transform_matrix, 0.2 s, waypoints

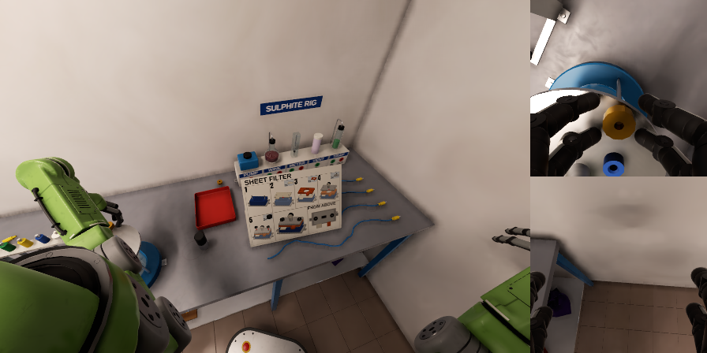R 425 -610 1120, 33 -47 -82, -82 -57 0, 126, tips 18 -74 147, 18 74 147, -18 74 147, -18 -74 147. L 323 624 1012, 0 0 -100, 86 -51 0, 34, tips 18 25 147, 18 -25 147, -18 -24 147, -18 24 147. Base. Camera 113 19 1584, 69 15 -70, 21 -98 0
right matrix: 0.470 -0.820 0.328 0.425 -0.672 -0.573 -0.470 -0.610 0.573 0.001 -0.820 1.120; gripper: 0.126; thumb: 0.018 -0.074 0.147; index: 0.018 0.074 0.147; middle: -0.018 0.074 0.147; ring: -0.018 -0.074 0.147
left matrix: 0.512 0.859 0.002 0.323 0.859 -0.512 0.000 0.624 0.001 0.002 -1.000 1.012; gripper: 0.034; thumb: 0.018 0.025 0.147; index: 0.018 -0.025 0.147; middle: -0.018 -0.024 0.147; ring: -0.018 0.024 0.147
base: 0.000 0.000 0.000

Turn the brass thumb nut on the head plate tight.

right matrix: 0.469 -0.820 0.329 0.424 -0.672 -0.572 -0.469 -0.611 0.573 -0.001 -0.820 1.120
left matrix: 0.511 0.859 0.002 0.322 0.859 -0.511 -0.006 0.623 -0.004 0.005 -1.000 1.012; gripper: 0.033; middle: -0.018 -0.025 0.147
